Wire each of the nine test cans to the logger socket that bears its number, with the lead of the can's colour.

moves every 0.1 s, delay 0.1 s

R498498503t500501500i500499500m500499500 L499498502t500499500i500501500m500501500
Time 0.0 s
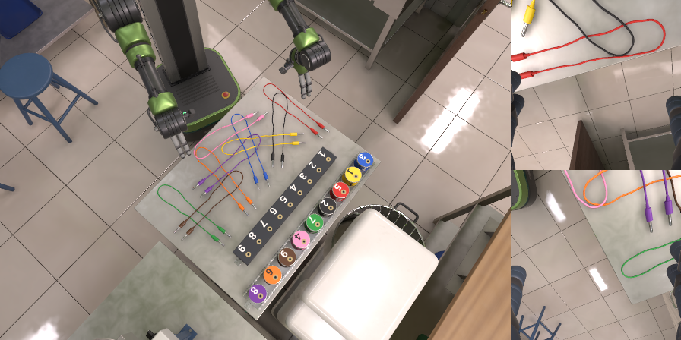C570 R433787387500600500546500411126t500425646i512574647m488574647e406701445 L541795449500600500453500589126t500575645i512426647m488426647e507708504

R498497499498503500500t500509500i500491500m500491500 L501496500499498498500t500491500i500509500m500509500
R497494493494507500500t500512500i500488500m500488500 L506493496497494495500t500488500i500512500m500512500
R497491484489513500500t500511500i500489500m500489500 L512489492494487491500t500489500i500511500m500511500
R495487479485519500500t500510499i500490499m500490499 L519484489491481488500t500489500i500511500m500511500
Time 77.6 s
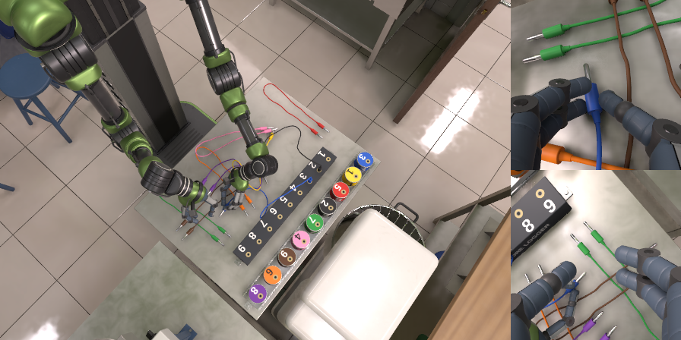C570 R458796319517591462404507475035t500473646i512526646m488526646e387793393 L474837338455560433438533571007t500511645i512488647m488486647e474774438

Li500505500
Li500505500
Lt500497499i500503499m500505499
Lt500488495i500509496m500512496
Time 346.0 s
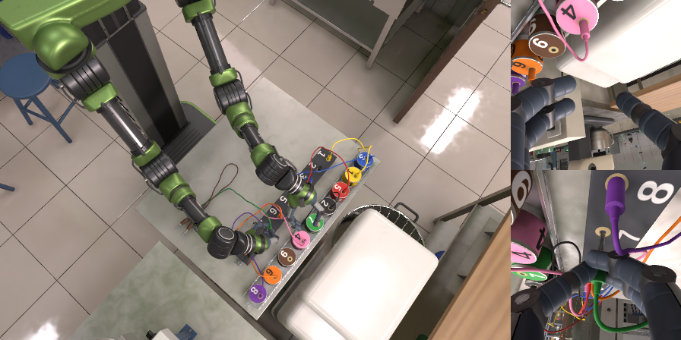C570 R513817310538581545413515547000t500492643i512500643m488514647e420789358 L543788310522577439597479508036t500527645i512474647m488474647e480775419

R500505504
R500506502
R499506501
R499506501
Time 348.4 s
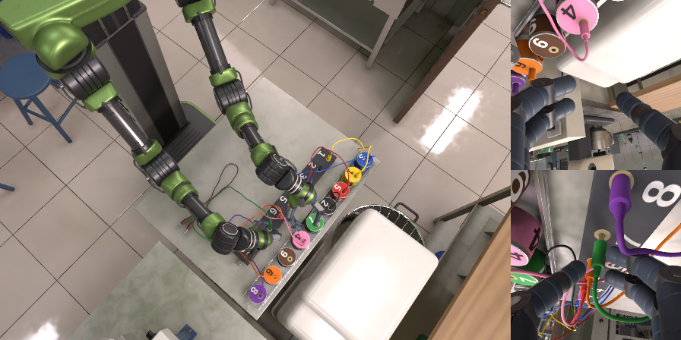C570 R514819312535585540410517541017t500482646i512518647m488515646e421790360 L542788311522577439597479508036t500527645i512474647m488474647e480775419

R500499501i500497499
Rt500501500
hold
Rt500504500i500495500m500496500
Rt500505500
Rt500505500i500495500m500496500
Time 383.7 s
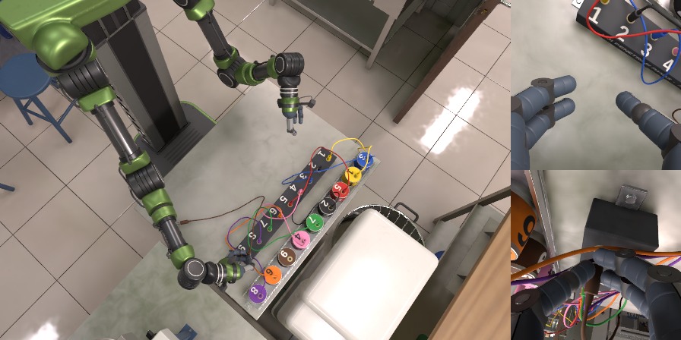C570 R493823288543579543413524543006t500488645i512509646m488513646e410786347 L538796401526593475473482405036t500527645i512474647m488474647e480808468

R501497504i500508501
R502494505499501502500
R502490504498503503500i500504500
R502487504498504505500i500503500
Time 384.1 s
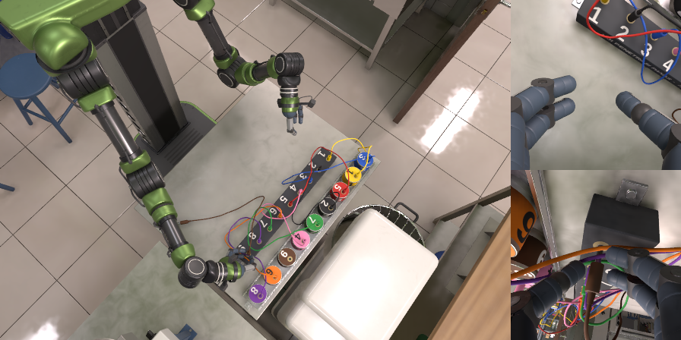C570 R493822289543580542413523544019t500482646i512518647m488517646e411786348 L538796401526593475473482405036t500527645i512474647m488474647e480808468

R501487504498504505500i500501500
R502487503498503505500i500499500
R501488503498503505500i500498500
R501490502
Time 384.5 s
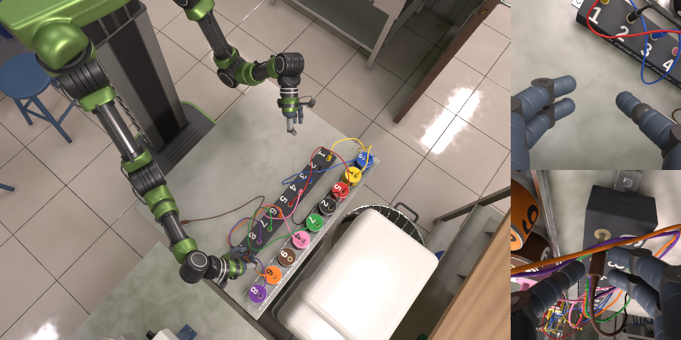C570 R494818290540583539414519547020t500481646i512519647m488517646e411787349 L538796401526593475473482406036t500527645i512474647m488474647e480808468

hold
hold
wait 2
R500499502t500505500i500495500m500496500
R501499504
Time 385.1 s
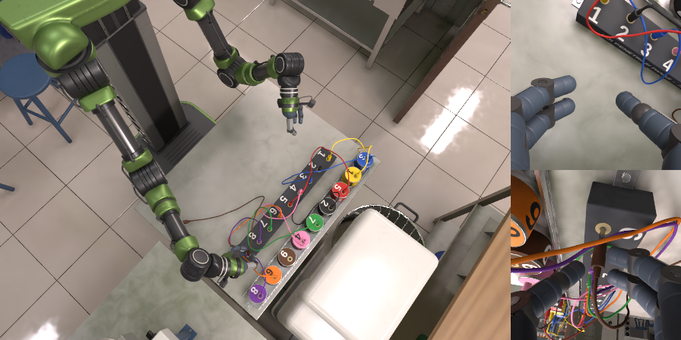C570 R494817290538584537414518548019t500481646i512518646m488517646e412787350 L538796401526593475473482406036t500527645i512474647m488474647e480808468

R502499504t500505500i500495500m500496500
Rt500505500i500495500m500495500
Rt500505500i500495500m500495500
R499500501t500505500i500495500
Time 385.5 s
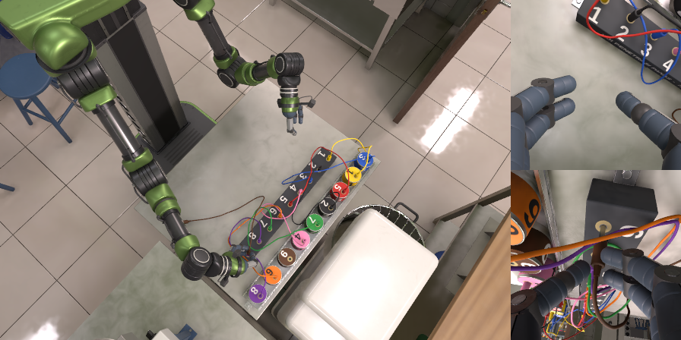C570 R495817290538584537414518548009t500487646i512513647m488513646e412787350 L538796401526593475473482406036t500527645i512474647m488474647e480808468

R498503500t500505500i500495500m500495500
R497507498t500501500i500499500m500495500
R497513498m500495500
R498519500500500501500t500507496i500494497m500497498
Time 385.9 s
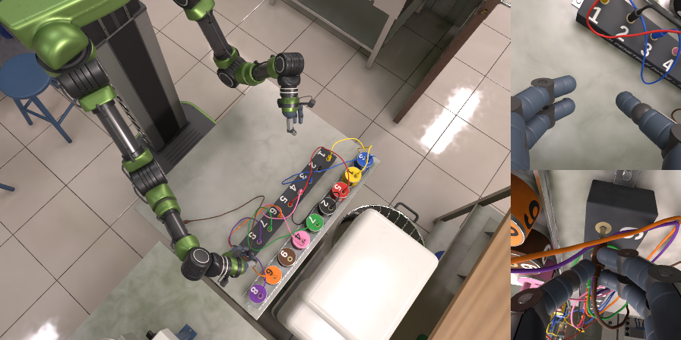C570 R495817290539584537414518548002t500490646i512510647m488509647e412787350 L538796401526593475473482406036t500527645i512474647m488474647e480808468

R498523502t500508497i500494498m500497498
R499523503
R499523504
R500520504
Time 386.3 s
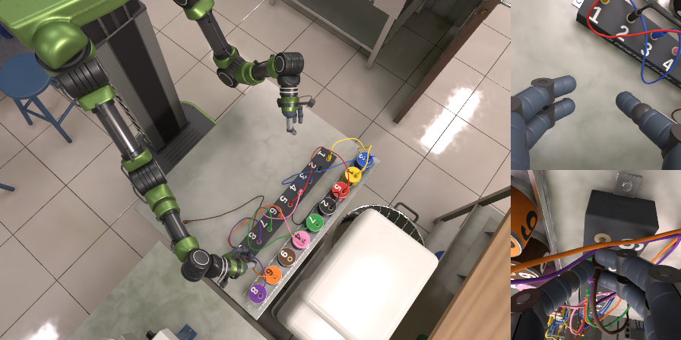C570 R494821289539585537414518548000t500491645i512508646m488508646e412787350 L538795401526593475473482406036t500527645i512474647m488474647e480808468

R500508504
R500500503
R500495502
R500491502
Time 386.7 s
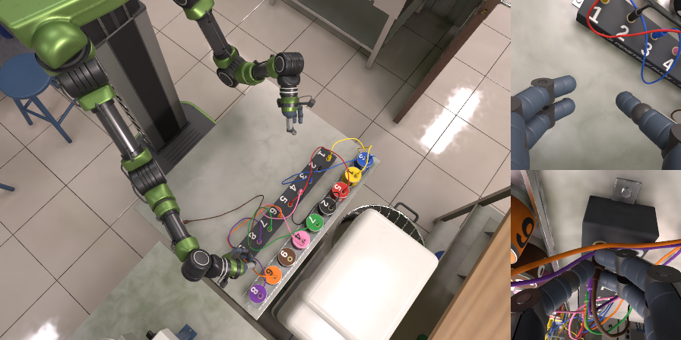C570 R494823289539585537414518548000t500491645i512508647m488508646e412788350 L538796401526593475473482406036t500527645i512474647m488474647e480808468

hold
Rt500506498m500495498 L499498502500500500500
Rt500506498i500495498m500494498
R500496503t500507497i500496498
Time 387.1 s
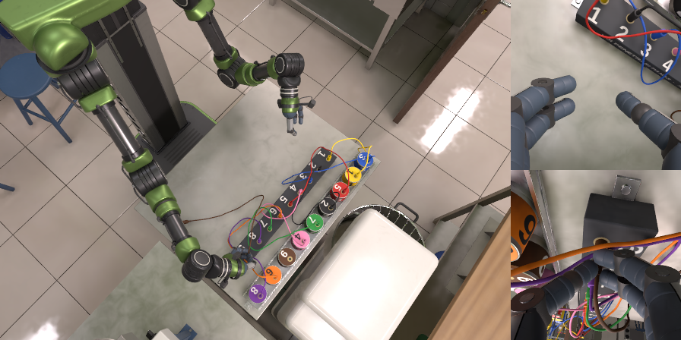C570 R494821289538585537414517548000t500493645i512506646m488509647e412788350 L538796400526593475473482405036t500527645i512474647m488474647e480808468

Ri500496498m500493497
Rt500508496i500496498m500492497
Rt500506497i500499499m500494497
R500499503t500495499i500508501m500504499
R500500503t500483501i500519502m500514500
Rt500480501i500522502m500517500 L499500502
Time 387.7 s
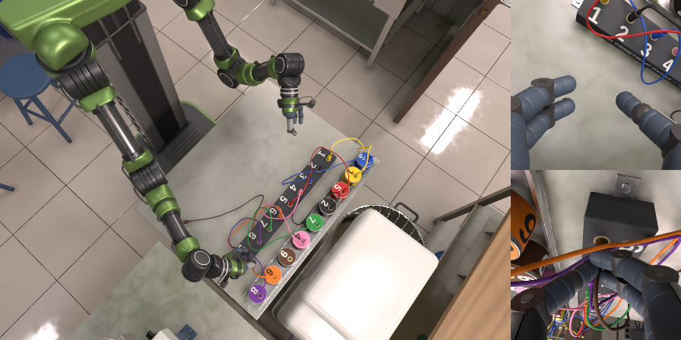C570 R494821289538585537414517548000t500493645i512504645m488509647e412788350 L538796401525593475473482405036t500527645i512474647m488474647e480808468

R499497501t500483501i500522502
R497492499i500510500
R494480496
R491466494499500501500t500499500
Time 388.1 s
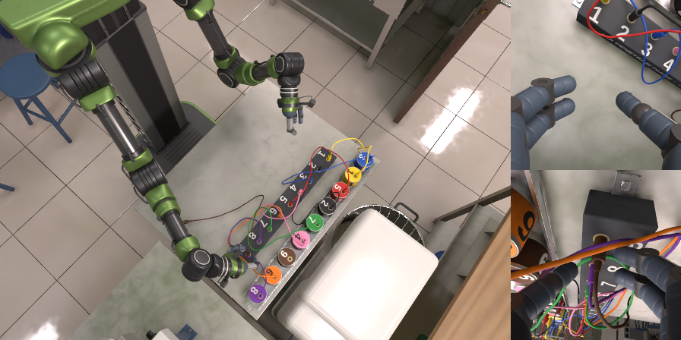C570 R494820290538585537414517548035t500474646i512526647m488525647e412787350 L538796401525593475473482405036t500527645i512474647m488474647e480808468

R484456498496502506500i500499500
R475454506491504514500
R467463518486506523500
R461477526482507529500
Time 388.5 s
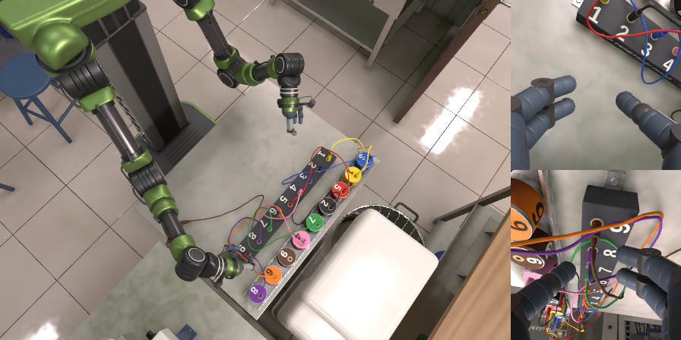C570 R489808288533588533414514549036t500473646i512526646m488526647e412787349 L538796401525593475473482405036t500527645i512474647m488474647e480808468

R457490532480508532500
R454500534481510534500
R452505535481512534500
R451508535482514534500
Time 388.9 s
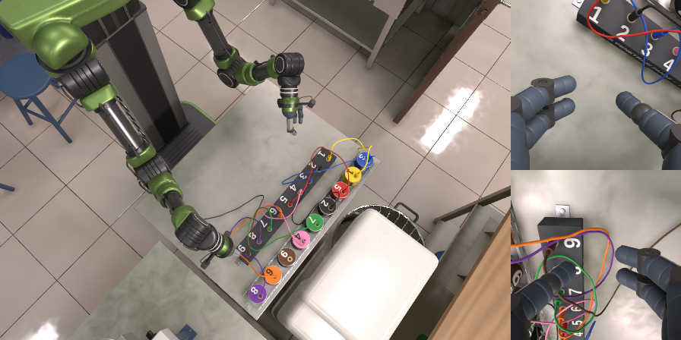C570 R475803297502599511417496556036t500473646i512526647m488526647e414793359 L538796401525593475473482405036t500527645i512474647m488474647e480808468

R451510536482515534500
R452512535482515535500
R453514535482514535500
R454516534482513535500
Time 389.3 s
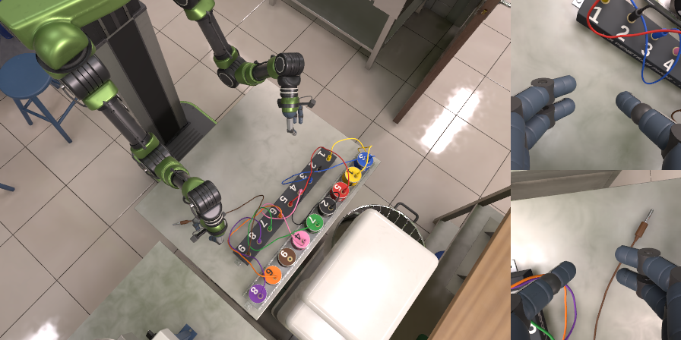C570 R458806308464593493433480572036t500473646i512526647m488526647e414801372 L538796401525593475473482405036t500527645i512474647m488474647e480808468

R456517531483511533500
R461516527484509529500
R469513521487507523500
R478509515491505517500
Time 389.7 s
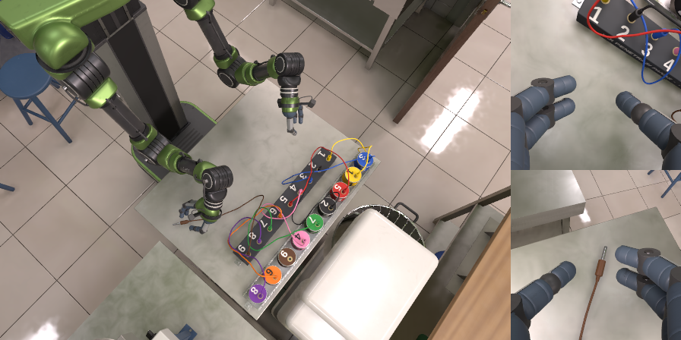C570 R444810318434574485452474583036t500473646i512526647m488526647e409807385 L538796401525593475473482405036t500527645i512474647m488474647e480808468

R487505509495503510500
R494502505498502505500
hold
hold
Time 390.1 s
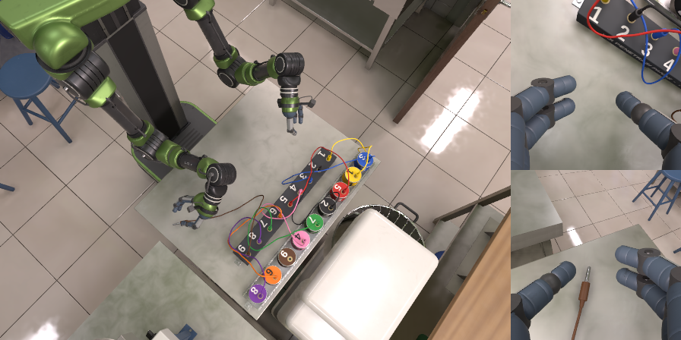C570 R437813323421558483462474589036t500473646i512526647m488526647e406810389 L538796401525593475473482405036t500527645i512474647m488474647e480808468

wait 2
R499500500
hold
R498500499
hold
R499500500
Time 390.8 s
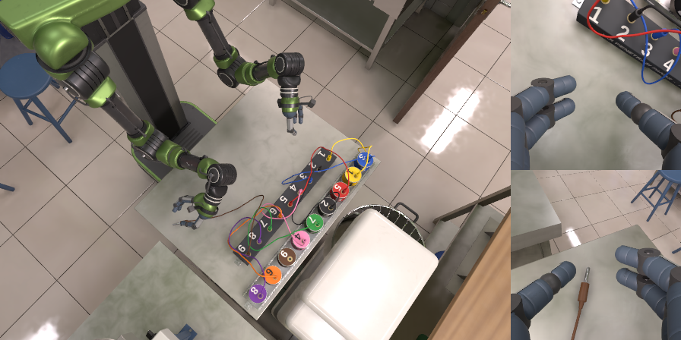C570 R437813323420558483462474589036t500473646i512526647m488526647e406810389 L538796401525593475473482405036t500527645i512474647m488474647e480808468

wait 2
R499499501
Re502502499 L499502501e501503499
Re503506498 L499507501e501507499
R499499500e505510497 L499512501e501512499
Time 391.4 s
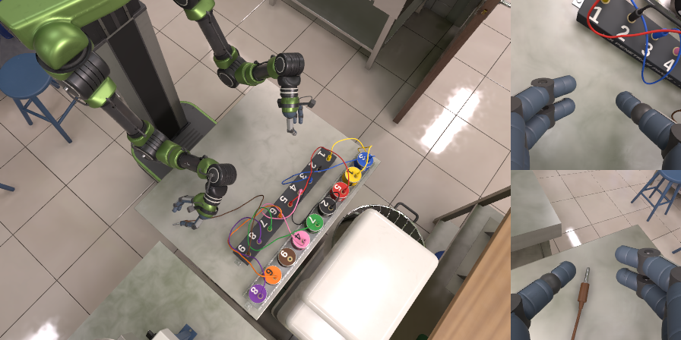C570 R436813323420558483462474589036t500473646i512526647m488526647e406810389 L538796401525593475473482405036t500527645i512474647m488474647e480808468

R499498500e507513496 L499515500e501516499
Re508516495 L499519500e501519499
Re509518495 L499521500e501522499
Re510519494 L499523501e501524499
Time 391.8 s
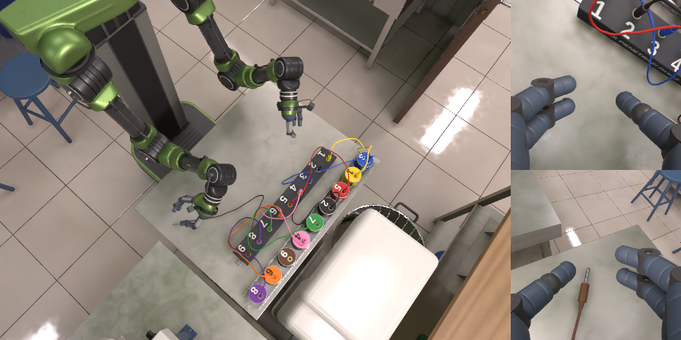C570 R436813323420558483462474589036t500473646i512526647m488526647e408814388 L538801401525593475473482405036t500527645i512474647m488474647e480813468

Re511520494 L499524501e501525499
Re511519493 L500524501e501525499
Re511518494 L500523500e501524499
R499500501e510517494 L499521500e501522499
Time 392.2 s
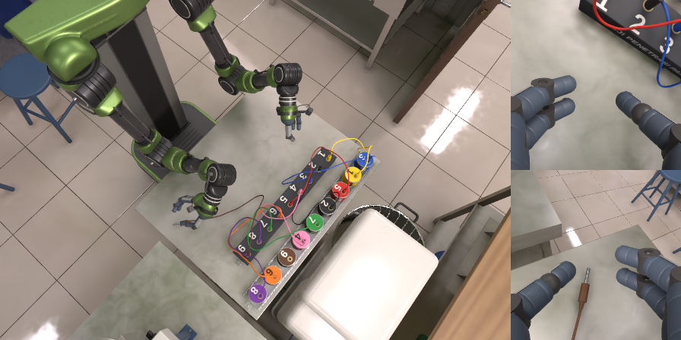C570 R436813323420558483462474589036t500473646i512526647m488526647e411821386 L538811401525593475473482405036t500527645i512474647m488474647e480822468

Re509514495 L499519500e501519499
Re508511496 L499515501e501516500
L499511501e501511500
R499500500 L499506501
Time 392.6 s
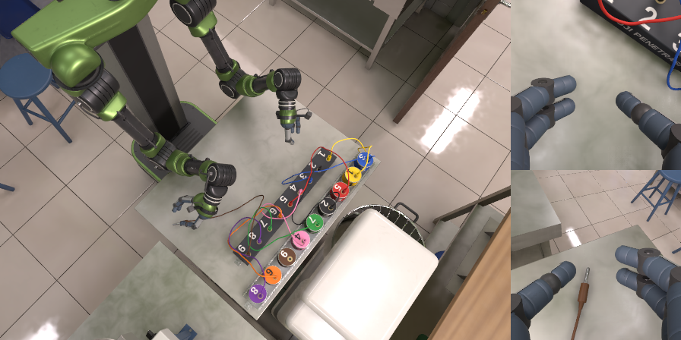C570 R436813323420558483462474589036t500473646i512526647m488526647e414826385 L538817401525593475473482405036t500527645i512474647m488474647e480829468

hold
hold
hold
R499504500
R500510500501499500500
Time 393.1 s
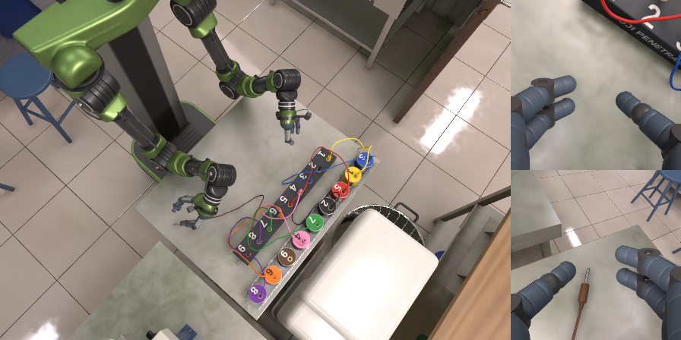C570 R436813322420558483462474589036t500473646i512526647m488526647e415827384 L538818401525593475473482405036t500527645i512474647m488474647e480830468

R499521500503498500500
R499531500505497500500
R499538500506497500500
R499539500505497500500
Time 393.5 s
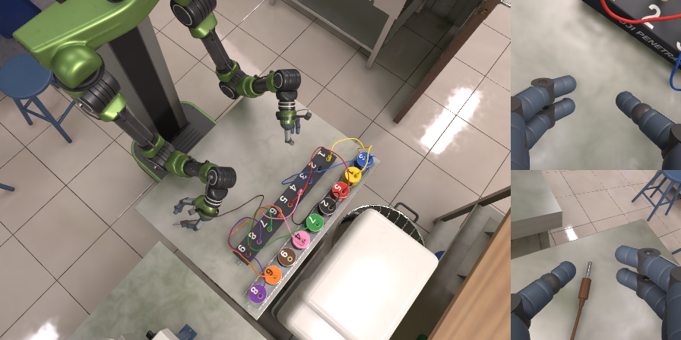C570 R436821322421558483460471587036t500473646i512526647m488526647e412829385 L538818401525593475473482405036t500527645i512474647m488474647e480830468

R499531500
R499522500
R500511500
hold
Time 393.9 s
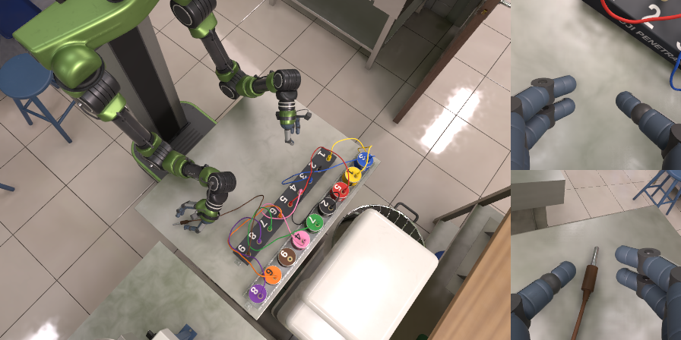C570 R436831322421559484459468585036t500473646i512526647m488526647e408831387 L538818401525593475473482405036t500527645i512474647m488474647e480830468

hold
R499500501
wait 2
R501506500500500501500t500505500i500495500m500495500
R502512501
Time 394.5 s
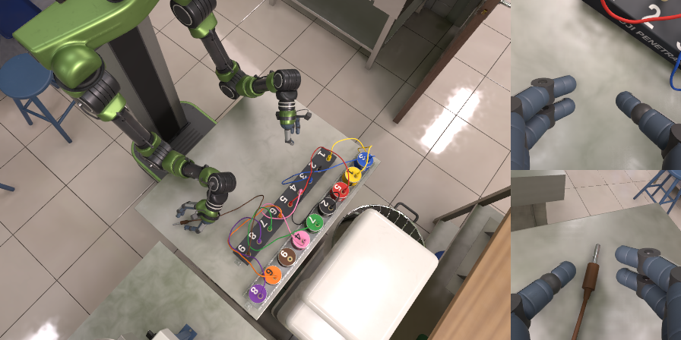C570 R436832322421559484458468585036t500473646i512526647m488526647e407831388 L538818401525593475473482405036t500527645i512474647m488474647e480830468

R502516501t500505500i500495500m500495500
R500515501500500501500t500505500i500495500m500495500
R499511500t500505500i500495500m500495500
R499507500t500505500i500495500m500495500
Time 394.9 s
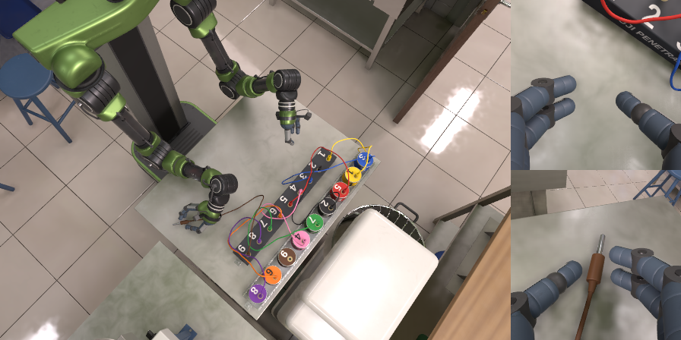C570 R437837322420558484459467585023t500480645i512520647m488520647e407831388 L538818401525593475473482405036t500527645i512474647m488474647e480830468

R499506501501500500500t500504500i500495500m500495500
Rt500503501i500495500m500495500
Rt500503501i500495500m500495500
Rt500502501i500495500m500495500
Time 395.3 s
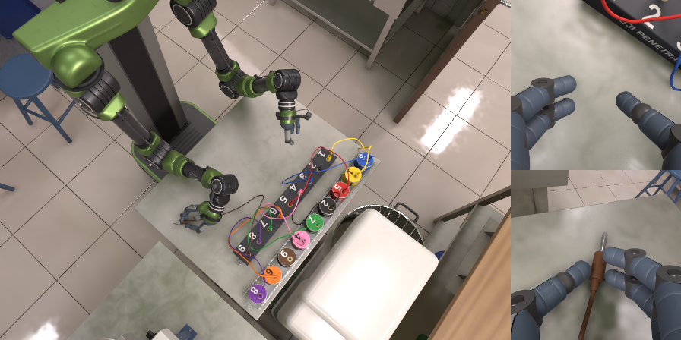C570 R437837322420558483459468585011t500487644i512515647m488515647e407831389 L538818401525593475473482405036t500527645i512474647m488474647e480830468

Rt500503501i500495500m500494500
Rt500498501i500495500m500499500
Ri500495500
R497503501i500495500
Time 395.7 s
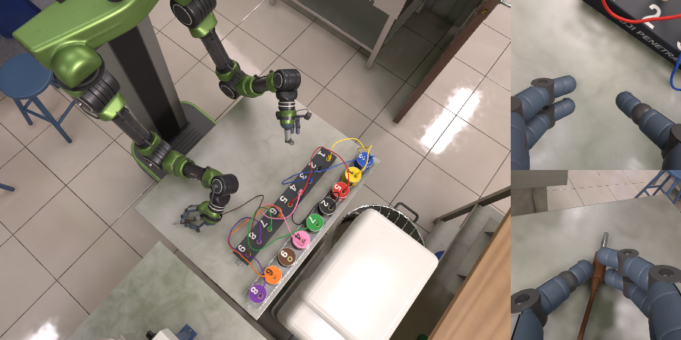C570 R437837322420557484459467585006t500489645i512509647m488514647e407831388 L538818401525593475473482405036t500527645i512474647m488474647e480830468

Rt500505498i500497498m500494498
Rt500514494i500491495m500486495
Rt500523488i500486491m500480491
Rt500522487i500486492m500478490
